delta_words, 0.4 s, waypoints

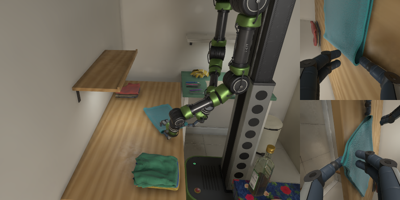R 222 869 1173, -84 54 2, -53 -84 2, 19, tips 0 -17 146, 12 19 146, -12 18 147. L 80 851 1088, -33 56 76, 22 83 -51, 36, tips 0 27 145, 12 -26 146, -12 -26 147. Base. Camera 891, 0 51 86, 100 1 0

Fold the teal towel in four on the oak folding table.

R right 3 down 4 close 16t500510500i500492500m500492500 L right 0 close 1t500500500i500500500m500500500 B500501500
